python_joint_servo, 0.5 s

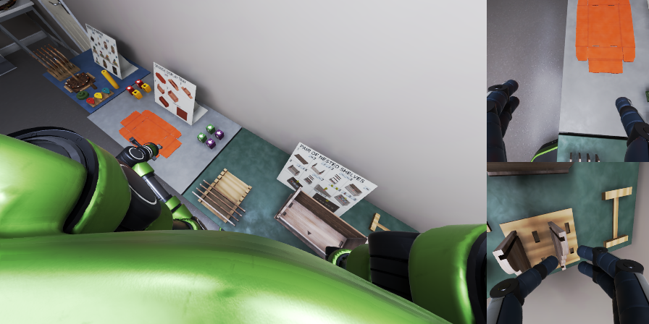R joints 91 8 93 -21 -108 -66, 71 -668 208, 26 -20 -95, 83 -46 32, 24, tips 0 -21 146, 12 20 147, -12 20 147. L joints 55 -12 126 29 -80 91, 343 542 314, 14 53 -84, 90 -42 -11, 126, tips 0 72 146, 12 -70 146, -12 -71 147. Torso joints 837. Base. Camera 91 12 1021, 41 9 -91, 21 -98 0
right.servo_j([1.592, 0.147, 1.618, -0.360, -1.891, -1.155])
right.gripper.move(0.024)
right.move_thumb(0.000, -0.021, 0.146)
right.move_index(0.012, 0.020, 0.147)
right.move_middle(-0.012, 0.020, 0.147)
left.servo_j([0.952, -0.211, 2.201, 0.514, -1.396, 1.580])
left.gripper.move(0.126)
left.move_thumb(0.000, 0.072, 0.146)
left.move_index(0.012, -0.070, 0.146)
left.move_middle(-0.012, -0.071, 0.147)
torso.move(0.837)
base.move(0.000, 0.000, 0.000)

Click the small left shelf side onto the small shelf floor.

right.servo_j([1.710, 0.474, 0.925, -0.544, -1.858, -1.447])
left.servo_j([0.951, -0.210, 2.200, 0.513, -1.396, 1.580])
left.move_index(0.012, -0.071, 0.146)
left.move_middle(-0.012, -0.072, 0.147)
